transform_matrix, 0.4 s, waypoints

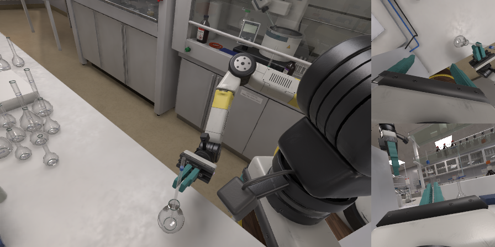R 668 58 210, 52 77 37, 82 -57 0, 8. L 592 238 328, 0 0 -100, 0 -100 0, 110. Camera 741 335 647, -16 -75 -64, -99 9 14
right matrix: -0.212 0.825 0.525 0.668 -0.305 -0.566 0.766 0.058 0.928 0.002 0.371 0.210; gripper: 0.008
left matrix: 1.000 0.001 -0.002 0.592 0.001 -1.000 0.000 0.238 -0.002 0.000 -1.000 0.328; gripper: 0.110

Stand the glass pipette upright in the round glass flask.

right matrix: -0.207 0.825 0.526 0.667 -0.311 -0.565 0.764 0.057 0.928 -0.005 0.374 0.209; gripper: 0.030
left matrix: 1.000 0.000 -0.001 0.592 0.000 -1.000 0.000 0.238 -0.001 0.000 -1.000 0.328
